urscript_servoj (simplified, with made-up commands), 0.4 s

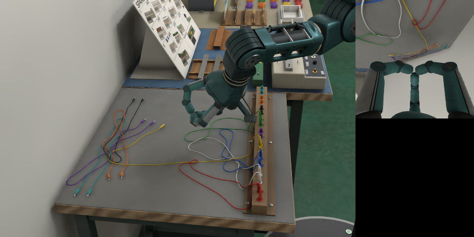R joints -35 -4 100 -27 -99 3, 431 109 115, 72 -1 -70, 55 63 55, 6, tips 0 -13 134, 9 5 133, -10 6 133. Torso joints 833. Base. Camera 289 978 677, 16 -83 -54, -99 -16 -6
servoj([-0.6093, -0.0735, 1.7399, -0.4776, -1.7319, 0.0449])
rq_move(244)
set_thumb([0.000, -0.013, 0.134])
set_index([0.009, 0.005, 0.133])
set_middle([-0.010, 0.006, 0.133])
set_torso([0.833])
set_base([0.000, 0.000, 0.0000])

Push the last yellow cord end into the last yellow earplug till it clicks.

servoj([-0.4507, 0.0073, 1.6621, -0.2929, -1.5525, 0.7489])
rq_move(231)
set_thumb([0.000, -0.015, 0.137])
set_index([0.014, 0.008, 0.136])
set_middle([-0.013, 0.007, 0.136])
